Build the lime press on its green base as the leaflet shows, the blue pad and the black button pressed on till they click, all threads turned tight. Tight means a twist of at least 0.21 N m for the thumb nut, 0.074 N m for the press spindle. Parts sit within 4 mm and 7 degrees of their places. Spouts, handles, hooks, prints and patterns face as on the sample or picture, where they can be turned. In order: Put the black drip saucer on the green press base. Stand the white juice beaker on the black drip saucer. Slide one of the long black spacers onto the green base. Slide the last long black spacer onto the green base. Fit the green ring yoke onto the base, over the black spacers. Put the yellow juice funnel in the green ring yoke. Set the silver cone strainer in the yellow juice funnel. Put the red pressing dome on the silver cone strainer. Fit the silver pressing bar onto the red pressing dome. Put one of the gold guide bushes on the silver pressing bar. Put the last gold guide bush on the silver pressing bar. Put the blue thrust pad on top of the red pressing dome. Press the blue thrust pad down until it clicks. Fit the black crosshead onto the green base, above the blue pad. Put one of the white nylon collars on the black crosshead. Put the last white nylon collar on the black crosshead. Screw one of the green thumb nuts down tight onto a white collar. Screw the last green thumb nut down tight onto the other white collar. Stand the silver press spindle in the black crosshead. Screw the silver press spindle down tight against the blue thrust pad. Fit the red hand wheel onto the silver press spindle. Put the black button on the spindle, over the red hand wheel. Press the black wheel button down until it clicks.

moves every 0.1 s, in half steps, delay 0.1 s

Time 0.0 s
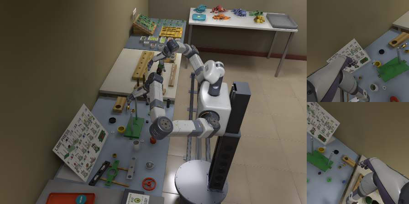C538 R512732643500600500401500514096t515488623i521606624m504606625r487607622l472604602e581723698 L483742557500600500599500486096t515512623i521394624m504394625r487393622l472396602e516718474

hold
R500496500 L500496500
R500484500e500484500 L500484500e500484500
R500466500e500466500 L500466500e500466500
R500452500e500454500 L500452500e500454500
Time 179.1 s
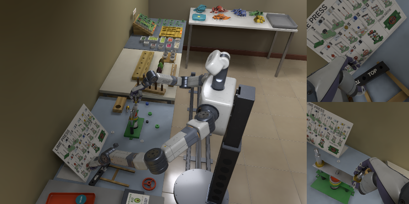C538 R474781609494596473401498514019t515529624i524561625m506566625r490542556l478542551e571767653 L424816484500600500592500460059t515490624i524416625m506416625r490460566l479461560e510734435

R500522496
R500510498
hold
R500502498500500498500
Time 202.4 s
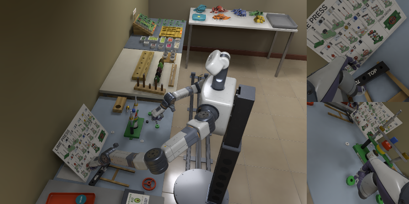C538 R514820595500600500407500463000t521544580i518548625m506543574r490540567l478539560e600778657 L424816484500600500592500460059t515490624i524416625m506416625r490460566l479461560e510734435

R500500500
L500504500t500495500i499505500m500505500
L502518500
L502534500t500495500i500505500
L500538498t500496500i500505500m500505500
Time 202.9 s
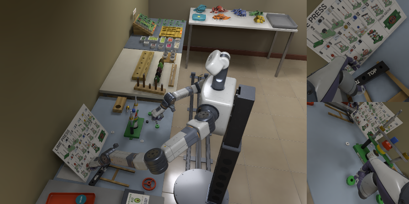C538 R514820595500600500407500463000t521544580i518548625m506543574r490540567l478539560e601778657 L424818484500600500592500460053t515487624i524419625m506420625r490460566l479461560e510735435

L500534498t500496500i500505500m500505500
L500526500t500496500i500505500m500505500
L502520502t500496500i500505500m501505500
L500510500t500496500i500505500m501505500
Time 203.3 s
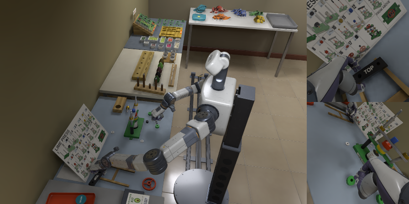C538 R514820595500600500407500463000t521544580i518548625m506543574r490540567l478539560e601778657 L424824484500600500592500460044t515483624i524425625m506425625r490460566l479461560e509738437

Lt500496500i500505500m500505500
Lt500496500i500505500m500505500
Lt500496500i500505500m500499500
Lt500499500i500501500m500501500
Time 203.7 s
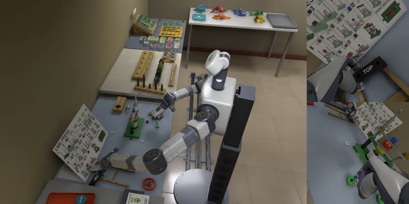C538 R514820595500600500407500463000t521544580i518548625m506543574r490540567l478539560e601778657 L424826484500600500592500460033t515479624i524431626m506431625r490460566l479461560e509739437

Lt501488497i499505498m500506498r500500498l500500499
Lt502476493i498511496m499512496r500500497l500500497
Lt503469489i498516495m499514494l501500497
Lt503471490r500500497
Lt503470490i499516495m499515494r500500497l501499497
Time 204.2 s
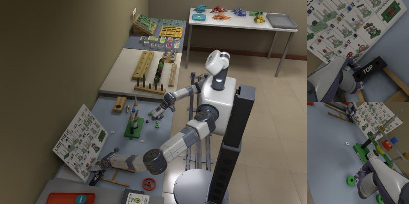C538 R514820595500600500407500463000t521544580i518548625m506543574r490540567l478539560e600778657 L424826484500600500592500460029t515476624i523432625m506432625r490460564l479461557e509739437

L500498500
L500484500m500515495r500500497l500500498
L500466500r500500497l500500498
L498434500
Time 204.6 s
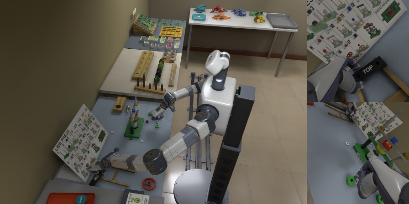C538 R514820595500600500407500463000t521544580i518548625m506543574r490540567l478539560e601778657 L424826484500600500592500460029t515476624i524432625m506432625r490460561l479460555e509738437

L500408504
L504392513500498502500r500499498l500499498e511454475
L513396526500498502500e511456479
L524414551503496506500
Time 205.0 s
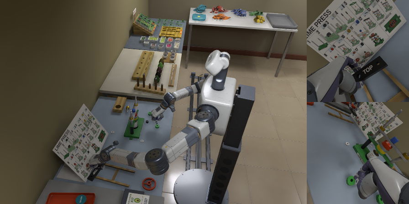C538 R514820595500600500407500463000t521544580i518548625m506543574r490540567l478539560e600778657 L424809484500600500592500460029t515476624i524432625m507432625r490460558l479460553e511732432

L533438577505496509500i497516496r499499499l500499499
L539458594503494508500
L538464599501494506500
L537462603502492502500r500498499
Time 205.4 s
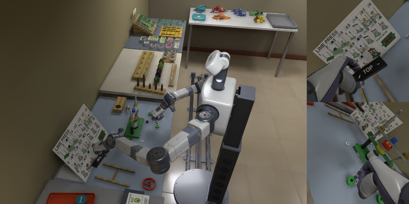C538 R514820595500600500407500463000t521544580i518548625m506543574r490540567l478539560e600778657 L429796496495600502593506463029t515476624i524432625m507432625r490459557l478459551e512728431

L536458599502492500500e467490538
L532452597500492498500
L532450597499492496500
L530448596499492496500
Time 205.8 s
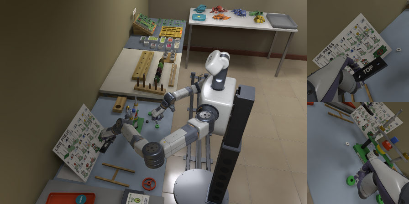C538 R514820595500600500407500463000t521544580i518548625m506543574r490540567l478539560e600778657 L438787519493600502595508469029t515476624i523433626m507432625r490457556l478459551e506726439

L529448594499492494500
L529448594499492494500e461474574
L531446595497492494500
L531446595497494494500
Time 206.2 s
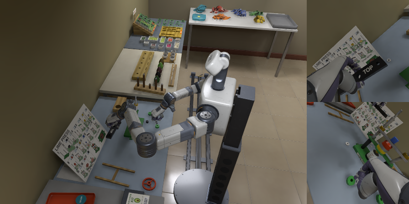C538 R514820595500600500407500463000t521544580i518548625m506543574r490540567l478539560e600778657 L444776539497600501597504475029t515476624i523432626m507432625r490457556l478459551e497723453

L532450597499494494500
L536454597499494494500e476476594
Re502500502 L540462596499492494500e482474595
L546468596e488478593
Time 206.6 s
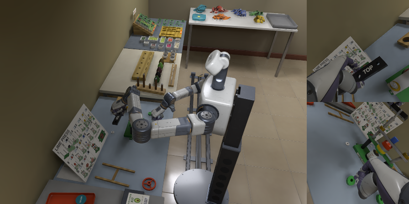C538 R514820595500600500407500463000t521544580i518548625m506543574r490540567l478539560e601777657 L451766559501600499598499480029t515476624i523432626m507432625r490457556l478459551e491718472

L551478595500494500500e495488592
L557486596e499490591
L559500590502496502500e505494591
L556510571501498504500
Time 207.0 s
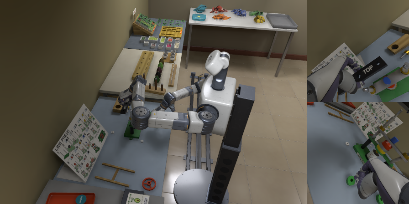C538 R514820595500600500407500463000t521544580i518548625m506543574r490540567l478539560e601777657 L462761580502600499599497484029t515476624i523432626m507432625r490457556l478459551e490715492

L546514554501500504500
L527508530
hold
hold
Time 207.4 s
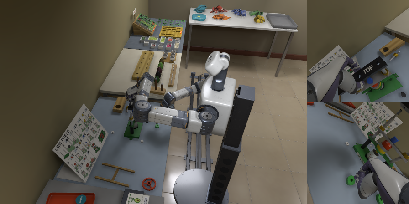C538 R514820595500600500407500463000t521544580i518548625m506543574r490540567l478539560e600779657 L471764592500600500599500484029t515476624i523432626m507432625r490457556l478459551e491716504

hold
hold
hold
L500504500500500502500
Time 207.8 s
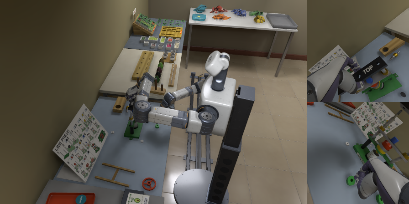C538 R514820595500600500407500463000t521544580i518548625m506543574r490540567l478539560e600779657 L471764591500600500599500484029t515476624i523432626m507432625r490457556l478459551e491716503

L498512500
L500516500500500502500
L500514500
hold
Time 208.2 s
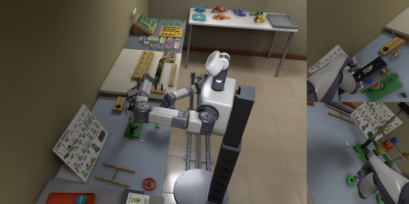C538 R514820595500600500407500463000t521544580i518548625m506543574r490540567l478539560e600779657 L471766591499600500599501484029t515476624i523432626m507432625r490457556l478459551e491717504

hold
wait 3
L500498498
hold
hold
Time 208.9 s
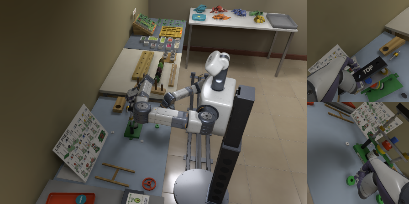C538 R514820595500600500407500463000t521544580i518548625m506543574r490540567l478539560e600779657 L471767591499600500599501484029t515476624i523432626m507432625r490457556l478459551e491718503

hold
L500512500
L500526500
L500530500
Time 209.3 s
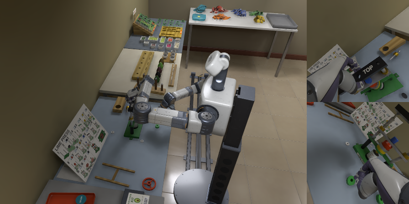C538 R514820595500600500407500463000t521544580i518548625m506543574r490540567l478539560e600779657 L471769591499600500599501484029t515476624i523433626m507432625r490457556l478459551e491718503

L500520500
L500508500
hold
hold
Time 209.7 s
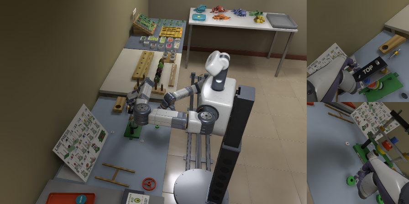C538 R514820595500600500407500463000t521544580i518548625m506543574r490540567l478539560e600779657 L471773591499600500599501484029t515476624i523433626m507433625r490457556l478459551e491721503

hold
L502500500
Lt501484496i500508498m499508497
Lt500501500i500501500m500501500
L500498500t500502500i500498500m500498500
Lt500504500i499496500m500496500
Lt500508500i500490500m500490500r500501502l500501501
Lr500504503l500502505
